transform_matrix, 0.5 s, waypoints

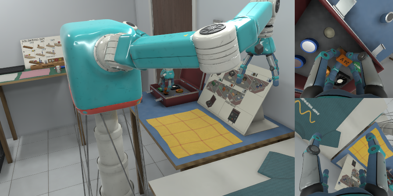R 438 -416 344, 0 0 -100, 0 100 0, 126, tips 0 -73 123, 72 0 123, 0 72 123, -72 0 123. L 431 334 63, -11 10 -99, -99 -1 11, 17, tips 0 16 123, 22 0 124, 0 -14 122, -23 0 124. Base. Camera -145 -1058 620, 29 88 -37, 94 -34 -7
right matrix: -1.000 0.000 -0.002 0.438 0.000 1.000 -0.003 -0.416 0.002 -0.003 -1.000 0.344; gripper: 0.126; thumb: 0.000 -0.073 0.123; index: 0.072 0.000 0.123; middle: 0.000 0.072 0.123; ring: -0.072 0.000 0.123
left matrix: 0.001 -0.994 -0.111 0.431 -0.995 -0.012 0.098 0.334 -0.099 0.111 -0.989 0.063; gripper: 0.017; thumb: 0.000 0.016 0.123; index: 0.022 0.000 0.124; middle: 0.000 -0.014 0.122; ring: -0.023 0.000 0.124
base: 0.000 0.000 0.000

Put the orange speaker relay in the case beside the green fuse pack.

right matrix: -1.000 0.000 -0.001 0.438 0.000 1.000 -0.003 -0.416 0.001 -0.003 -1.000 0.344
left matrix: 0.009 -0.994 -0.113 0.431 -0.995 -0.020 0.097 0.331 -0.099 0.111 -0.989 0.042; gripper: 0.002; thumb: 0.000 0.005 0.117; index: 0.000 0.000 0.113; middle: 0.000 -0.001 0.116; ring: -0.002 0.000 0.115
base: 0.000 0.000 0.001
